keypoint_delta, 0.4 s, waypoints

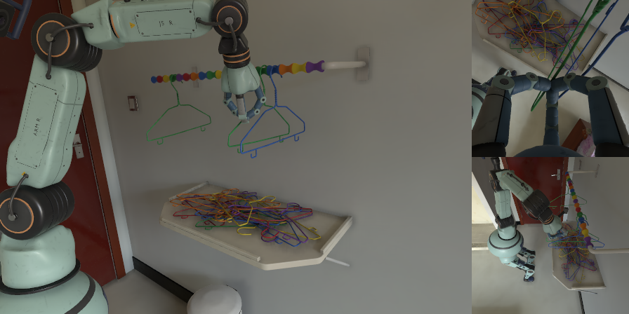R 18 105 739, 8 90 42, 79 20 -58, 0, tips 0 -8 132, 6 6 133, -4 6 133. Base. Camera 490, -2 27 96, 100 7 0

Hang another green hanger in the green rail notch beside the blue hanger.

R500504500491498507509502495t500515487i481487480m519486479 B500500500
